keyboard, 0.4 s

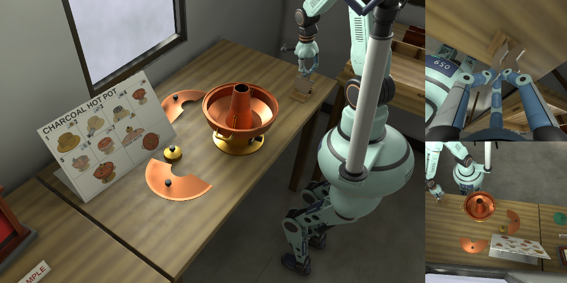R 396 918 1310, 14 99 -9, 60 -1 80, 0, tips 0 -8 145, 5 4 145, -5 4 145. Base. Camera 1888, 0 71 70, 100 0 0

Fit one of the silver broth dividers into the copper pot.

> a27 r58 s42 q10 j1 z42 index -1 0 -1
